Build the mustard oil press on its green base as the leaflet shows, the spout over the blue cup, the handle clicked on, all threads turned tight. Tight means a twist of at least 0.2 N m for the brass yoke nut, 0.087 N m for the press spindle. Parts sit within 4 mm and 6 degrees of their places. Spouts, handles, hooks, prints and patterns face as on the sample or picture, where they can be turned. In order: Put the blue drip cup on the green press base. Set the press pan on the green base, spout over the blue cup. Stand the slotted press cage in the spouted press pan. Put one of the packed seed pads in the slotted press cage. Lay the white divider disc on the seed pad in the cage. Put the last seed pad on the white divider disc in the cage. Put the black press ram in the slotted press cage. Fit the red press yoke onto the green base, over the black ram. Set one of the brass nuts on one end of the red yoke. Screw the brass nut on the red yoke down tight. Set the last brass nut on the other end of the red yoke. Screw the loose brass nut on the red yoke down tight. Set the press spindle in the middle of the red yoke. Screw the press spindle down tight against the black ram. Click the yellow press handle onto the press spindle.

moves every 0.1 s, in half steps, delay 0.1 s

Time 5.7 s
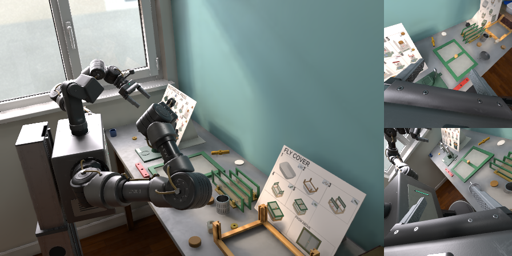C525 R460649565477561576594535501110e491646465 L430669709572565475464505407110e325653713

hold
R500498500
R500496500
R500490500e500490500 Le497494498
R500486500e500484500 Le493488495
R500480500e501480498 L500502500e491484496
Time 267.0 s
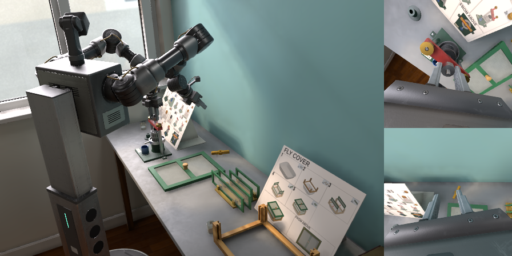C525 R505679705552574543563500423040e505583656 L437704731499600500569500428029e392595748

L502500501499618497500
L502500501499618497500e498502503
L503500499499618497500e499500502
L503500499499618497500e495506507
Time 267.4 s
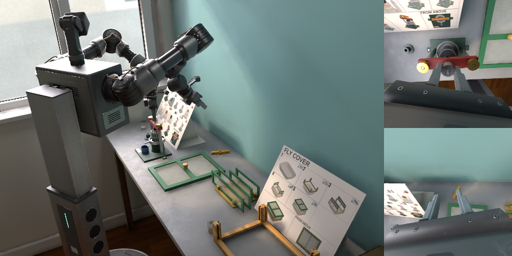C525 R505679705552574543563500423040e505583656 L437704731499600500495500400029e391595748

L503500499499618497500
L503500499499618497500e498502503
L503500499499618497500e497504505
L501500498499618497500e497504505
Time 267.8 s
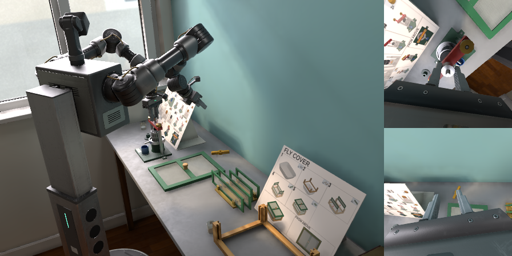C525 R505679705552574543563500423040e505583656 L437704731500600500424500435029e391595748

L501500498499618497500e500502500
L501500498500618500500e499502502
L501500498500618500500
L501500498498594499500
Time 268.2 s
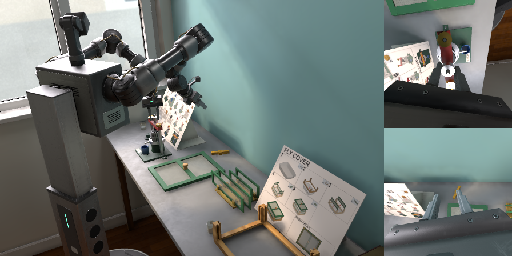C525 R505679706552574543563500423040e505583656 L437704731500600500401500512029e392595748

L501500498498550499500
hold
hold
hold
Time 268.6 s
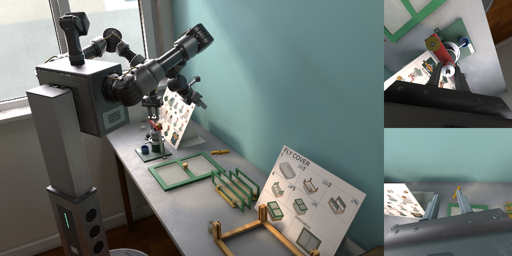C525 R505679706552574543563500423040e505583656 L437704731500600500406500533029e392594747

L501500498500484500512
L501500498500466500500
L501500498498432499500
L500500500498404499500
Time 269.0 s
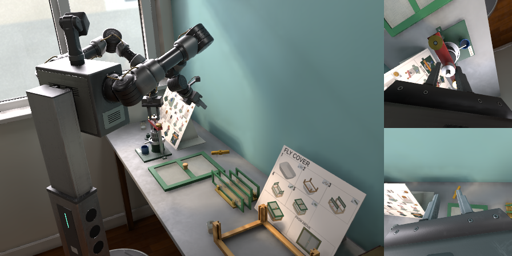C525 R505679705552574543563500423040e505583656 L438704731500600500401500511041e391596748

L499500502500386500500
L499500502500382500500
L500500500500382500500e495524511
L500500500500384500500
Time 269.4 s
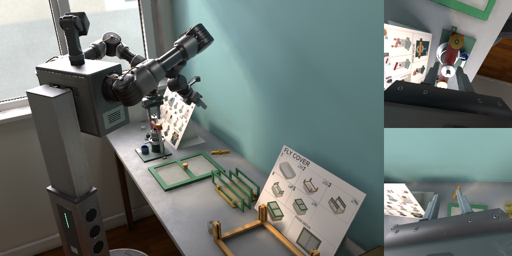C525 R505679706552574543563500423040e505583656 L438704731501600500423500436041e389601752

L498500499500382500500
L498500499500384500500
L499500502499384502500
L499500502499382502500
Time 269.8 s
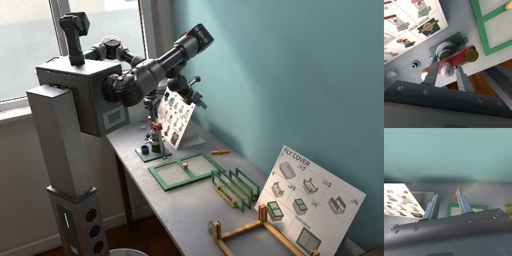C525 R505679705552574543563500423040e505583656 L437704731500600500493500400041e388606754

L500500500500382500500
L501500498500384500500e495520507
L500500500500384500500e499502502
L500500500500384500500
